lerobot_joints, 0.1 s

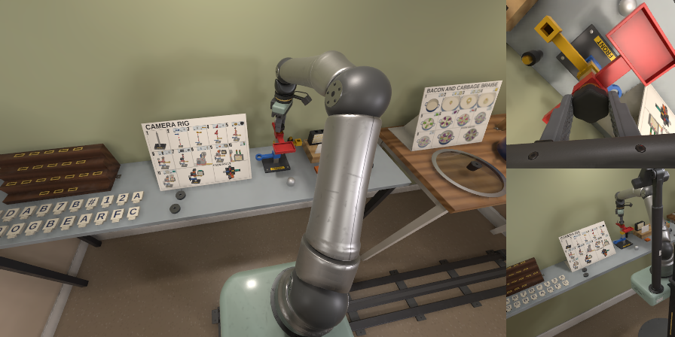R joints 25 36 26 78 -16 69 128, 625 -85 232, 0 0 -100, -81 58 0, 38. Torso joints 533. Base. Camera 9 137 720, 64 -11 -76, -17 -99 0
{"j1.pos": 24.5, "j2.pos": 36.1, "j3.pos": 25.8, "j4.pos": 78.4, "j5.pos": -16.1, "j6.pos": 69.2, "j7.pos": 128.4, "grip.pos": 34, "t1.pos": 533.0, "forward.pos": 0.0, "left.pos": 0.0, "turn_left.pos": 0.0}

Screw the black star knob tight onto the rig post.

{"j1.pos": 24.6, "j2.pos": 36.2, "j3.pos": 26.0, "j4.pos": 78.3, "j5.pos": -16.2, "j6.pos": 69.2, "j7.pos": 127.5, "grip.pos": 48, "t1.pos": 533.0, "forward.pos": 0.0, "left.pos": 0.0, "turn_left.pos": 0.0}
